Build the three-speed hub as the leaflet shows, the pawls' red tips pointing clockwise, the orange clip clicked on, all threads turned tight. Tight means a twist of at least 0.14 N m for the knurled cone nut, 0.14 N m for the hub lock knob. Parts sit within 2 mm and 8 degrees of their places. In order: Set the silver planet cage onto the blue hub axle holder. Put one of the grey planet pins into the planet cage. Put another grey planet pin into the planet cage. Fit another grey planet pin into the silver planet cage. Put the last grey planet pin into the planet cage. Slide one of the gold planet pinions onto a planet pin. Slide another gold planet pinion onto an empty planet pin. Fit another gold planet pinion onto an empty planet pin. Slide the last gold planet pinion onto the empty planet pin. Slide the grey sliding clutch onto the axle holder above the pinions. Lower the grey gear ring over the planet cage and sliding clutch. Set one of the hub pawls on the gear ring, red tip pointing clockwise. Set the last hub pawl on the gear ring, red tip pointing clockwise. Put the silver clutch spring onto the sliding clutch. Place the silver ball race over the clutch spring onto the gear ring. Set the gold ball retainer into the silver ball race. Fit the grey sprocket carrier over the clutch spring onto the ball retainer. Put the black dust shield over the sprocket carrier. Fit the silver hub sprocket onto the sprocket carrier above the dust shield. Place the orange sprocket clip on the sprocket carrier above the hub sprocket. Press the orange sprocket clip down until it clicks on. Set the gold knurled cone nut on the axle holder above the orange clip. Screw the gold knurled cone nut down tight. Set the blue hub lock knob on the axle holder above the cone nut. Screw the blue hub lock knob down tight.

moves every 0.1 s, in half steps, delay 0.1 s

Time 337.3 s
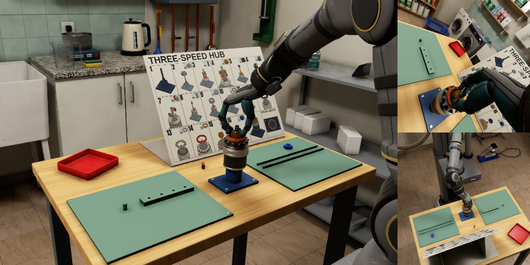C521 R522576447501600500410501544019t514523603i519555603m505555602e556504365

R503500500500468500500t496492502i502508502m501509504
Rt496491502i502508502m501509504
Ri501502501m500503501
Rt500499500i500499500m500499500
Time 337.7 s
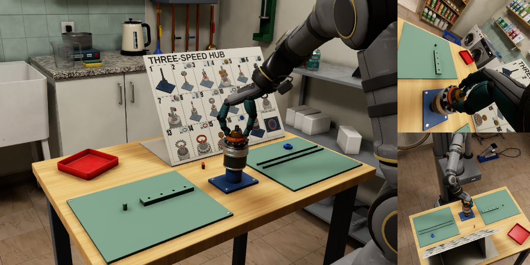C521 R522576447500600500403500524032t512517605i520562606m506563606e553506369

Rt501502499m500498499
Rt501508499i499495499m500496499
Ri499493500m500491500
R500498500t500510500m500492500
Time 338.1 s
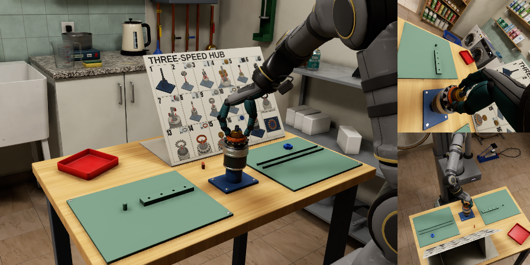C521 R522576447500600500403500524028t513520604i520560605m506560605e553506369

Rt500504500i500495500
Rt500504499i500496499m500496498
Rt502517494i499490497m499490496
Rt503528487i498485494m499485492
Rt504532485i497483494m499483492
Rt504532485i497482494m499482492
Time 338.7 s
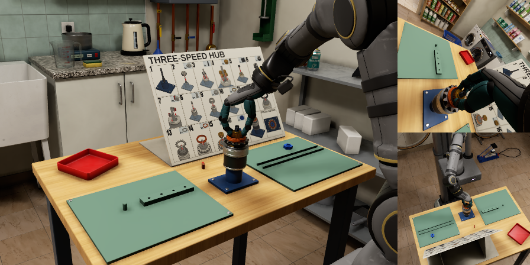C521 R522576447500600500403500524017t512525604i520554605m505555605e553506369

Ri497483494
Rt505531485
hold
R500500503500502500500
R500500503500512500500
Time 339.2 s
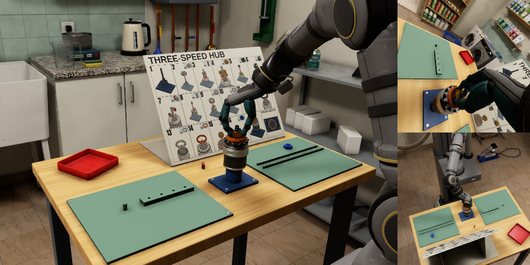C521 R522576447500600500403500524017t512525604i520554605m504554605e553506369

R500500503500522500500
R502498501500530500500
R502498501500532500500
R502500501500532500500
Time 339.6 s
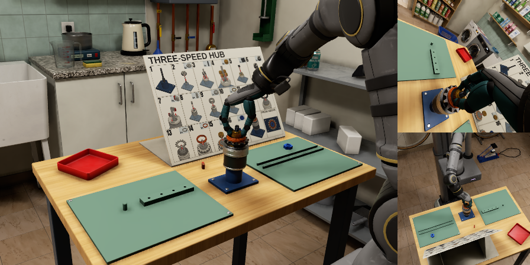C521 R522576447500600500407500536017t512525604i520554605m504554605e555504366

R500498503500532500500
R500498503500534500500
R500498503500534500500
R500498503500534500500
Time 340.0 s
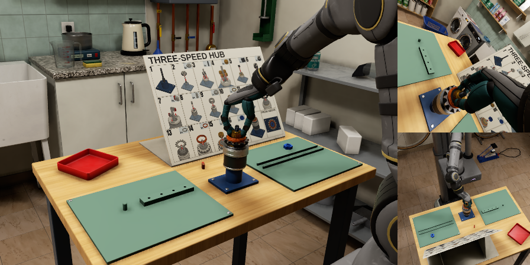C521 R522576447500600500416500554017t510525604i520554605m504555606e558503362

R500498503500532500500
R502498504500526500500
R503498503500520500500t510532485
R503498503500514500500
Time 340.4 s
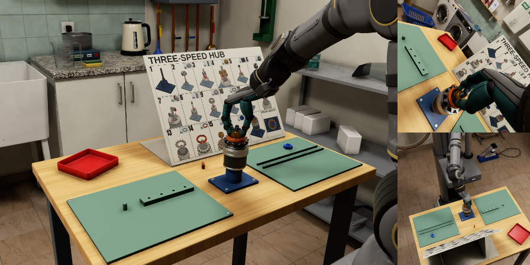C521 R521576447500600500425500566017t508524604i520553605m504555606e560502360

R503498503500512500500
R502500501500512500500t510531486m501484492
R502500501500512500500
R500500500498518499500
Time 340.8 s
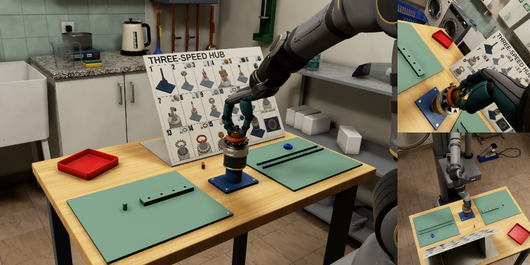C521 R522576447500600500432500573017t509525604i520554605m505554606e562502359

R498500499498526499500t510530487m499485493
R500500497498532499500
R500500497500532500500t512529487i497484494
R500500500500532500500
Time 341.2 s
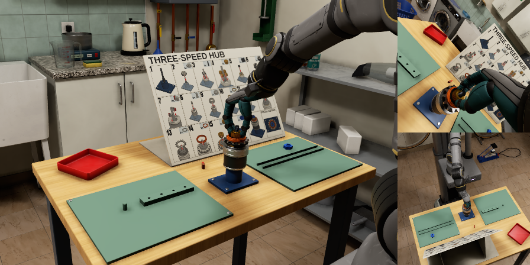C521 R522576447500600500443500582017t508524604i520554605m507555606e564501358

R500500500500534500500
R502500501498534499500t509531485i497483493m497482491
R502498501500532500500t510532484
R502498501500526500500
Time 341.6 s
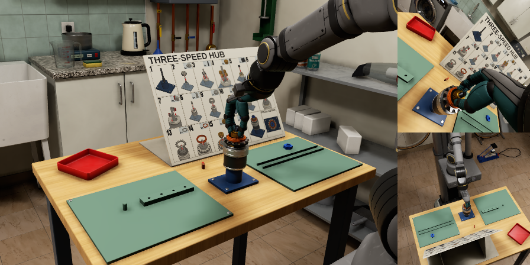C521 R521576447500600500458500591017t511524604i520554605m506555606e565501357

R502498501500520500500t510532484m501483492
R503498503500516500500
R502500501500496500500i498482493
R502500501500492500500
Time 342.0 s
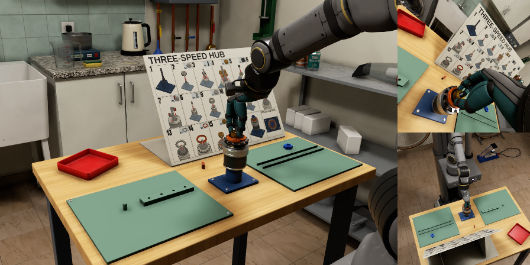C521 R521576447500600500471500596017t511525604i520554605m504554605e565501357

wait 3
Rt506522492i497488496m501488495
Rt502505499i499497499m500497499
Rt500499500i500501500m500501500
Rt500499500i500502500m499501500
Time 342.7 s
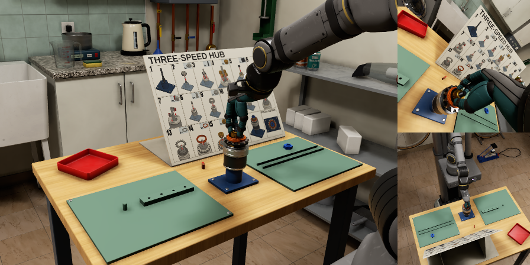C521 R522576447500600500467500594018t512524604i522554605m504555605e565501357

Rt501499500i500502500m500502500
Rt501498500i500502500m500502500
Rt501494500i500507500m500507500
Rt501492500i499507500m501507500
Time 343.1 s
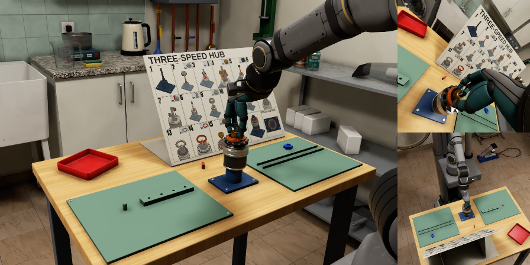C521 R522576447500600500467500594025t513520604i522558605m504559606e565501357

Rt500495500m501504500
Ri499502500
hold
Ri499500500
R502496501
R505490507500498500500
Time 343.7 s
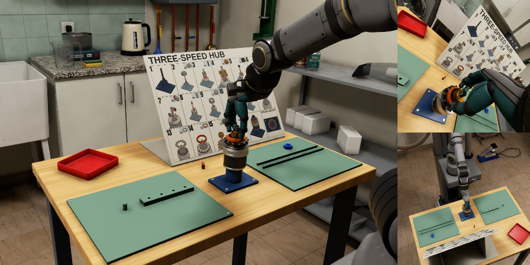C521 R522576447500600500467500594035t513515604i520563605m505563606e565501357

R511486515500496500500
R525492529500494500500
R539504547500490500500
R556518567500484500500
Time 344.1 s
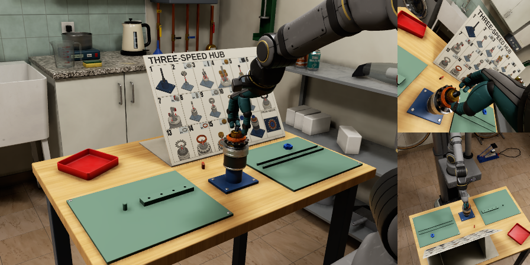C521 R524574450500600500465500594035t513515604i520563605m505563606e564501357

R567528578500480500500
R573534587500478500500
R576538589502476501500
R576542589502474501500
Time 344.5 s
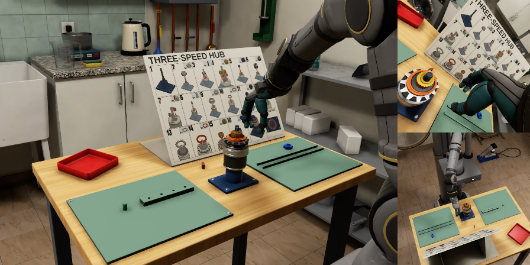C521 R536579463500600499454501589035t513515604i520563605m505563606e555504366

R576542589502474501500
R576542589502474501500
R576542589503474500500
R576542589503474500500
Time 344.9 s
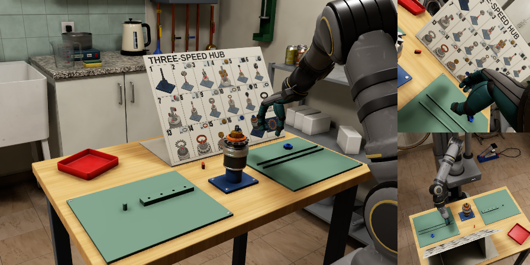C521 R549586479500600499440501580035t513515604i520563605m505563606e554513385

R575542585501476498500
R569542580500478500500
R561542568500482500500
R544540551502486501500
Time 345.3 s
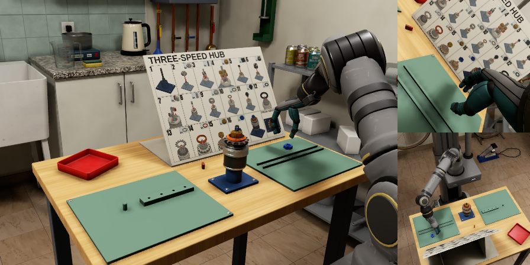C521 R563595495500600499428501570035t513515604i520563605m505563606e564533405

R528534532502490501500
R513520516
hold
hold
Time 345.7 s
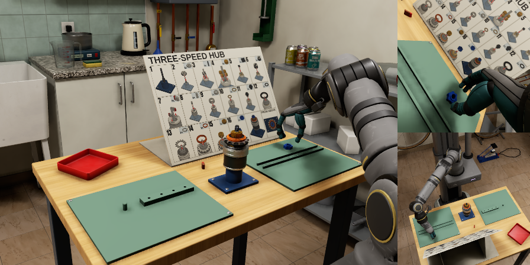C521 R567599499500600499425500566035t513515604i520563605m505563606e569540410

hold
hold
hold
R500498500
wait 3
R497512497
R495524493
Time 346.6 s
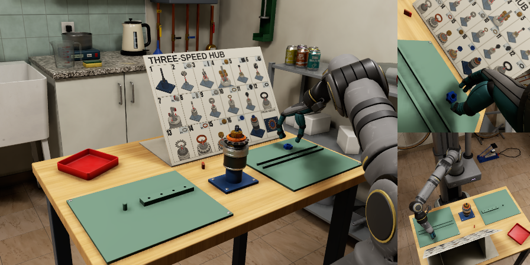C521 R567599500500600500425500567035t513515604i520563605m505563606e569541410

R495530493
R497528497
R498518499
hold
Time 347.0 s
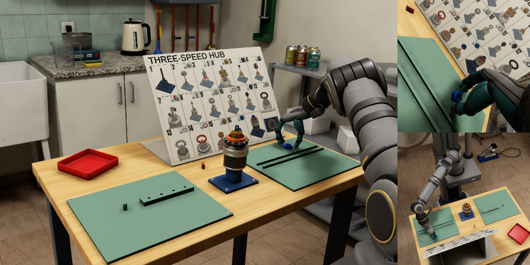C521 R566603499500600500425500566035t513515604i520563605m505563606e568541410

hold
R500500500m501500499
hold
Rt500502500i500497500m501497500
Rt500508500i500491500m500491500
Rt500511500i500488500m500489500
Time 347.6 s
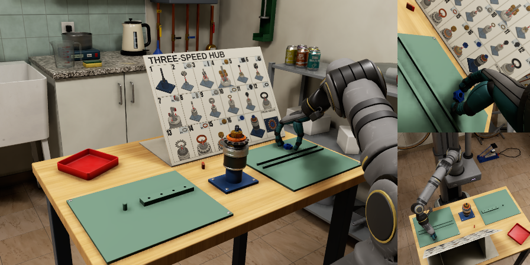C521 R566605499500600500425500567033t513516604i520562606m506561605e568541410

Rt500502500i500498500m500499500
Rt500507499i499497499m500498499
Rt501513496i499496498m499495497
Rt501515495i499493497m499493497
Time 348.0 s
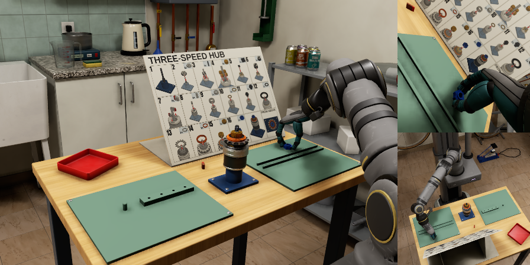C521 R566605499500600500425500567020t513523604i520555605m506556605e568541410

Rt501513496i499493498
Rt501513497i499492498m500492498
Rt501508498i499494499m500494499
R500496500m500495499
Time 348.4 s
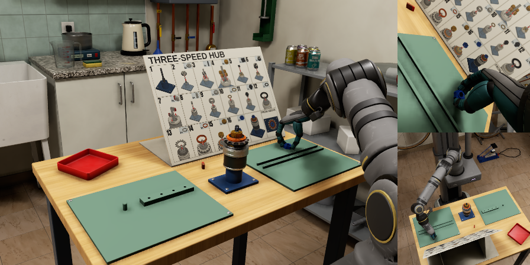C521 R566605499500600500425500567018t513524604i520554605m505555605e568541410

R497480495e488488495
R491460489500502500500
R475440471501506498500
R458430454500508500500
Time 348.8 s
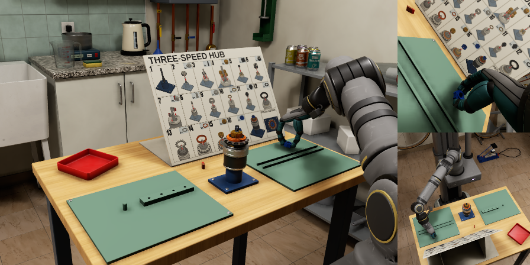C521 R565602498500600500426500567018t513523604i520554605m505555605e567539409

R441428434500510500500
R433434422500510500500t500511497m500495498
R427438413498510499500t501513496i499494498m500494497
R425442412498512499500t501515496i499493498m500493497
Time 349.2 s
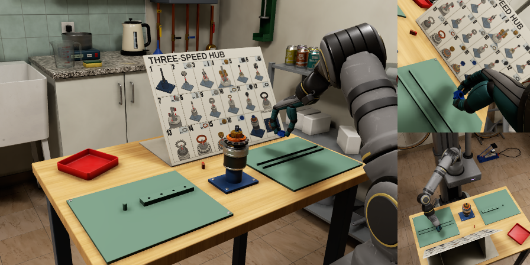C521 R555589486500600501430499572018t512524604i520554605m505555605e558519394

R424442411497512500500
R424444411497512500500t501514496
R424444411497512500500
R424444414500512500500
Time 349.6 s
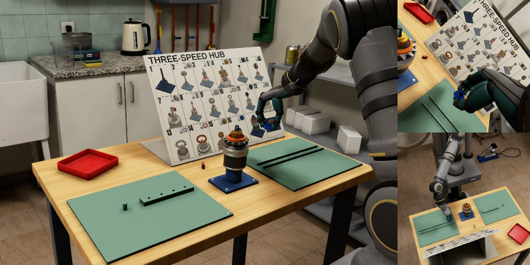C521 R543580472500600500435500576018t512524604i519554605m505555605e556510380

R424446414500510500500
R427448416500510500500
R433458424497508500500
R444472436497508500500
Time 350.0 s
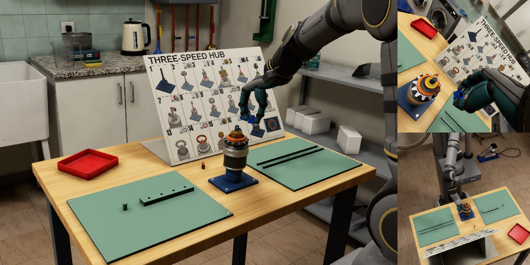C521 R530570457500600501440500580018t512524604i520554605m505555605e561502363

R460492455
R474506472500504500500
R486510488
R495506496
